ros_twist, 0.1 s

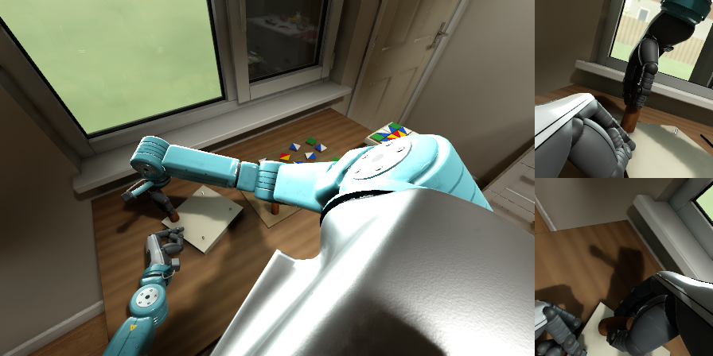R 549 -217 863, -29 4 -96, 95 -10 -29, 18, tips 15 31 124, 22 63 125, 4 66 125. L 497 -198 811, 13 -88 -46, -99 -6 -16, 0, tips 21 -44 80, 17 -48 125, 6 -43 74. Base. Head -57 47. Camera 103 -66 1382, 37 -58 -73, -84 -54 0

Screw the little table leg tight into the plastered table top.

right_twist: {linear: {x: 0.005, y: -0.007, z: 0.000}, angular: {x: -0.02, y: 0.02, z: -2.12}}
right_gripper: {position: 0.004}
right_thumb: {thumb_x: 0.000, thumb_y: 0.000, thumb_z: 0.000}
right_index: {index_x: 0.000, index_y: 0.000, index_z: 0.000}
right_middle: {middle_x: 0.000, middle_y: 0.000, middle_z: 0.000}
left_twist: {linear: {x: 0.000, y: 0.000, z: 0.000}, angular: {x: 0.00, y: 0.00, z: 0.00}}
left_gripper: {position: 0.000}
left_thumb: {thumb_x: 0.000, thumb_y: 0.000, thumb_z: 0.000}
left_index: {index_x: 0.000, index_y: 0.000, index_z: 0.000}
left_middle: {middle_x: 0.000, middle_y: 0.000, middle_z: 0.000}
cmd_vel: {linear: {x: 0.000, y: 0.000}, angular: {z: 0.00}}
head: {pan: 0.00, tilt: 0.00}
